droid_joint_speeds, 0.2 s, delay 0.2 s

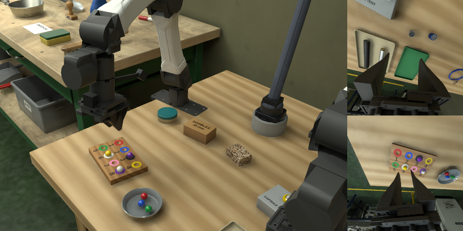R joints 11 16 92 67 90 1, 379 -241 96, 10 1 -99, -17 99 -1, 28. L joints 0 26 75 80 89 1, 397 294 111, -2 -2 -100, -1 100 -2, 75. Camera 855 367 599, -64 -55 -53, -66 76 0

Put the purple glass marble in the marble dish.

[0.19, -0.07, 0.45, -0.54, -0.01, 0.03, 0.63, 0.00, 0.00, 0.00, 0.00, 0.00, 0.00, 0.00]
